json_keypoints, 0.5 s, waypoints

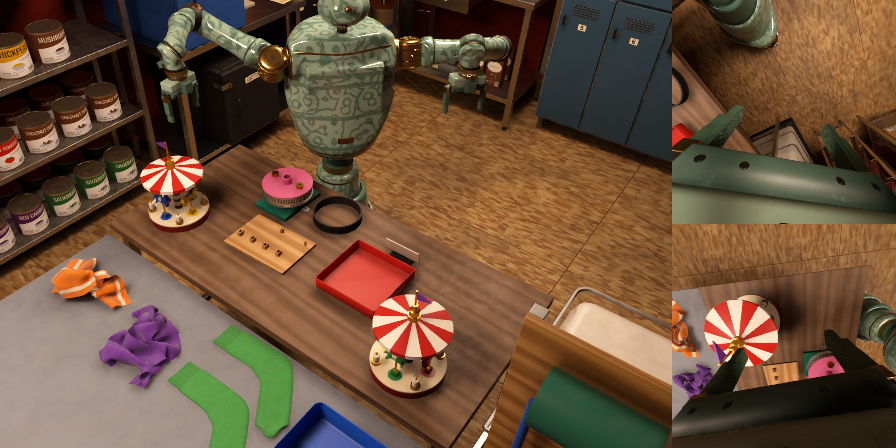R 202 -552 331, 0 0 -100, -74 67 1, 108. L 326 357 319, 0 0 -100, 0 100 0, 110. Base. Camera 2010 -399 1352, -74 15 -65, 19 98 1
{"right": {"points": [202.5, -552.5, 451.2, 249.2, -595.0, 330.8, 155.0, -508.9, 331.6]}, "left": {"points": [326.4, 357.0, 438.8, 326.4, 422.1, 318.8, 326.3, 292.1, 318.7]}, "base": [0.0, 0.0, 0.000]}

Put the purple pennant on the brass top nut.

{"done": true}
